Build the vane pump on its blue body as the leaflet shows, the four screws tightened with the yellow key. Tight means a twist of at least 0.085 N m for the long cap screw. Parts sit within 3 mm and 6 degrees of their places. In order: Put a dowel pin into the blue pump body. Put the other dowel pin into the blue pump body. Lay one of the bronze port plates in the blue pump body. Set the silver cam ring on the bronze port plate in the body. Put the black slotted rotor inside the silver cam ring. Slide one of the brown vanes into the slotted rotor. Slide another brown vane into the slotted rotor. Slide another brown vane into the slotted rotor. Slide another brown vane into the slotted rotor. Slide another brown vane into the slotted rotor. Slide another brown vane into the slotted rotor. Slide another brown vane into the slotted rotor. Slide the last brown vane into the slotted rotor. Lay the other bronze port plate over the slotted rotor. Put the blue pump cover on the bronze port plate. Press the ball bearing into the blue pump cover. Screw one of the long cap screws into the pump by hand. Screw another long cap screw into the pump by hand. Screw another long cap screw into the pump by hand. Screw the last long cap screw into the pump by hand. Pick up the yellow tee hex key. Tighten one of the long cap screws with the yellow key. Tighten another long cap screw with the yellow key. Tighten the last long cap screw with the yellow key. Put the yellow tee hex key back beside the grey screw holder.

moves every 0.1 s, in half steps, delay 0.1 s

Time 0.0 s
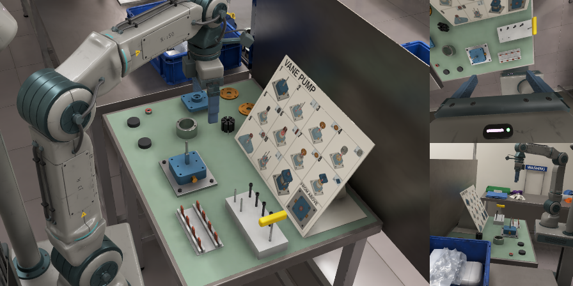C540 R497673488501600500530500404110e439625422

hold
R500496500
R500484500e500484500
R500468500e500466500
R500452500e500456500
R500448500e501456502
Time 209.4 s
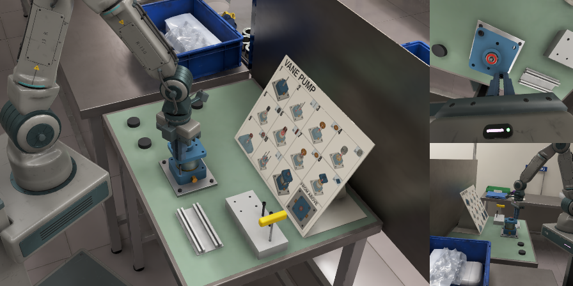C540 R480735512501600500562500422008e425608518

R502500499500622500500
R502500499500622500500
R502500499500622500500e496510541
R502500499500624500500
R502500499500624500500
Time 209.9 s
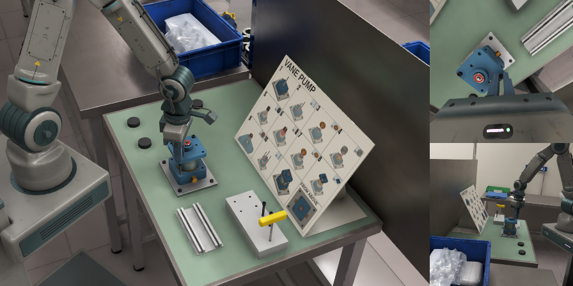C540 R480735512500600500468500405008e424609525

R502500499500622500500
R502500499500622500500
R501500497500622500500e498526560
R501500497500622500500
R501500497498622501500
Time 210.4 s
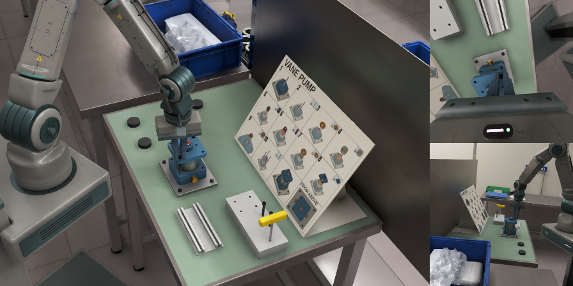C540 R480735513501600501400501499008e423615541

R501500497498622501500
R501500497500622500500
R501500497500624500500
R501500497501614502500e504552564
R499500498498572501500
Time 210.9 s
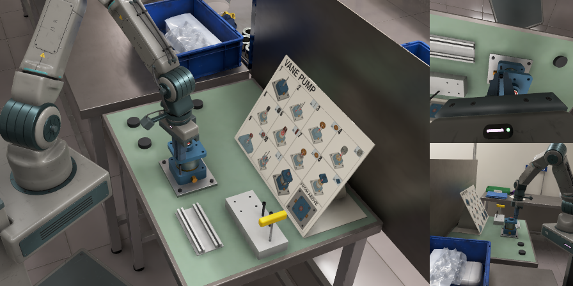C540 R480735512501600501454500589008e423626557

R499500498498528501500
hold
hold
R499500498500450500507
R499500498499400498500
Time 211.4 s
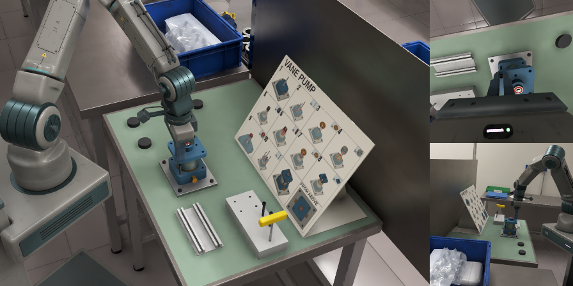C540 R480735512500600500454500589015e423627558

R499500498499378498500
R498500501500376500500
R501500502500378500500
R502498499500378500500
R500498500499378498500
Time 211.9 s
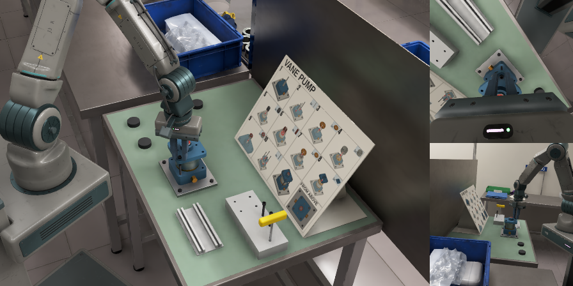C540 R480735512500600500400500498015e423615541

R498500501499378498500
R500500500500378500500
R500500500500378500500
R500500500500378500500e502488460
R499500498500378500500
